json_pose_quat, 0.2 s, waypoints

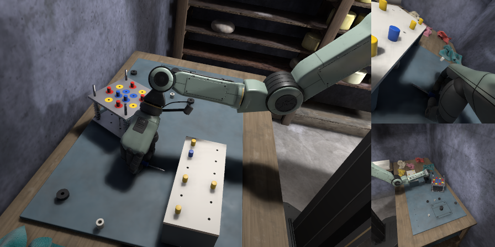R 687 201 894, 0 0 -100, 27 96 0, 10, tips 22 35 129, 23 77 130, 8 52 89, -13 48 80. Base. Camera 547 664 1493, 5 -75 -66, -98 -17 12
{"arm": {"position": [0.687, 0.201, 0.894], "rotation": [0.001, -0.136, -0.991, 0.000], "gripper": 0.010, "thumb": [0.022, 0.035, 0.129], "index": [0.023, 0.077, 0.130], "middle": [0.008, 0.052, 0.089], "ring": [-0.013, 0.048, 0.080]}, "base": [0.000, 0.000, 0.000]}

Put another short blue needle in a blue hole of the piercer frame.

{"arm": {"position": [0.688, 0.201, 0.908], "ring": [-0.014, 0.048, 0.079]}}
